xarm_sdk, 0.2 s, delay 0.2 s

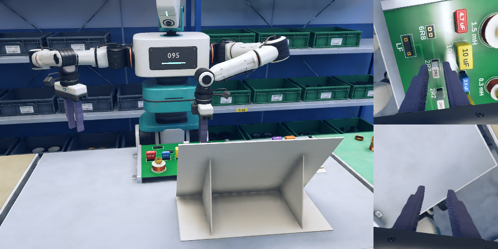R 330 -390 958, 0 0 -100, -69 -73 0, 40. L 374 88 882, 0 0 -100, 100 0 0, 27. Base. Camera 1439 -119 1423, -91 12 -40, 14 99 0
right.set_servo_cartesian([330.1, -389.7, 958.0, -180.0, -0.2, -43.4])
right.set_gripper_position(267)
left.set_servo_cartesian([374.1, 88.3, 881.9, -180.0, 0.0, 90.2])
left.set_gripper_position(177)
base.move(0.0, 0.0, 0.0)

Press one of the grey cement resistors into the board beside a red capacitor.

right.set_servo_cartesian([330.0, -389.7, 957.9, -179.9, -0.2, -43.4])
left.set_servo_cartesian([382.2, 107.4, 914.4, -179.9, 0.0, 90.1])
left.set_gripper_position(197)
base.move(0.1, 0.0, 0.0)
